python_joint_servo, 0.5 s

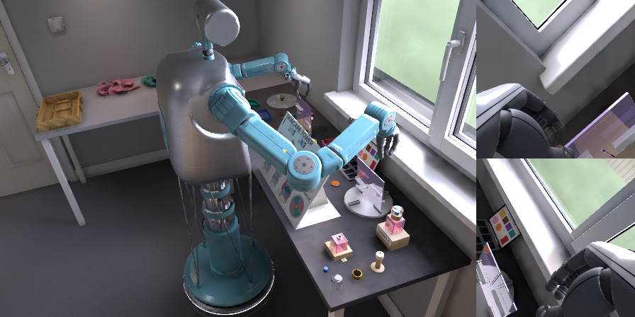R joints 47 62 -27 95 75 -73 -7, 519 -389 1062, 0 0 -100, 91 42 0, 21, tips 15 29 125, 21 65 126, 4 65 125. L joints 38 43 -31 92 37 -68 25, 562 330 933, 0 1 -100, -100 0 0, 21, tips 15 -30 124, 21 -65 125, 4 -65 125. Torso joints 370. Base. Camera -206 -1267 1844, 20 79 -58, 95 -30 -8
right.servo_j([0.819, 1.089, -0.472, 1.657, 1.311, -1.268, -0.130])
right.gripper.move(0.021)
right.move_thumb(0.015, 0.029, 0.125)
right.move_index(0.021, 0.065, 0.126)
right.move_middle(0.004, 0.065, 0.125)
left.servo_j([0.662, 0.752, -0.539, 1.607, 0.638, -1.185, 0.441])
left.gripper.move(0.021)
left.move_thumb(0.015, -0.030, 0.124)
left.move_index(0.021, -0.065, 0.125)
left.move_middle(0.004, -0.065, 0.125)
torso.move(0.370)
base.move(0.000, 0.000, 0.000)

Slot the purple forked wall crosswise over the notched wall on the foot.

right.move_thumb(0.016, 0.029, 0.125)
left.servo_j([0.627, 0.732, -0.549, 1.563, 0.609, -1.120, 0.435])
left.gripper.move(0.020)
left.move_thumb(0.015, -0.029, 0.124)
left.move_index(0.021, -0.064, 0.125)
left.move_middle(0.004, -0.064, 0.125)
